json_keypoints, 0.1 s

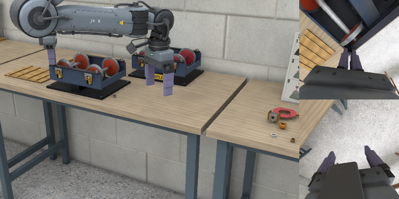R 160 -247 210, 0 0 -100, 0 -100 0, 94. L 36 452 129, 1 0 -100, -40 -91 0, 12. Base. Camera -439 -1191 638, 47 79 -39, 86 -52 0
{"right": {"points": [159.8, -246.9, 330.3, 160.2, -189.9, 210.4, 159.8, -303.9, 210.3]}, "left": {"points": [35.1, 452.1, 248.6, 29.3, 437.1, 128.6, 42.3, 466.5, 128.6]}, "base": [0.0, 0.0, 0.000]}

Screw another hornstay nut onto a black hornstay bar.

{"right": {"points": [159.7, -246.6, 330.5, 160.1, -189.5, 210.6, 159.7, -303.5, 210.5]}, "left": {"points": [34.7, 452.8, 248.6, 25.8, 431.1, 128.5, 44.7, 474.2, 128.6]}}
